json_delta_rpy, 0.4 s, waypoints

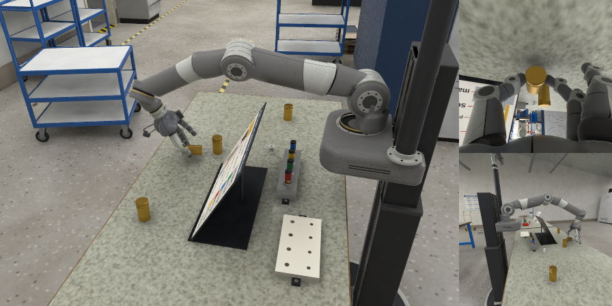R 674 -27 52, -44 -20 -88, 40 -91 1, 33, tips 0 -30 175, 30 95 176, 0 27 178, -30 95 176. Base. Camera 113 1167 854, 26 -80 -54, -95 -30 -2

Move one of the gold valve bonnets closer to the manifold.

{"arm": {"position": {"x": -5.5, "y": -61.5, "z": 32.5}, "rotation": {"roll": 10.6, "pitch": -21.9, "yaw": -2.0}, "grip": 0.12, "thumb": {"thumb_x": 0.0, "thumb_y": 13.1, "thumb_z": -4.2}, "index": {"index_x": 0.0, "index_y": -0.4, "index_z": 0.2}, "middle": {"middle_x": 0.0, "middle_y": -20.9, "middle_z": -7.3}, "ring": {"ring_x": 0.0, "ring_y": -0.3, "ring_z": 0.2}}, "base": {"forward": 0.1, "left": 0.0, "turn_left": 0.0}}
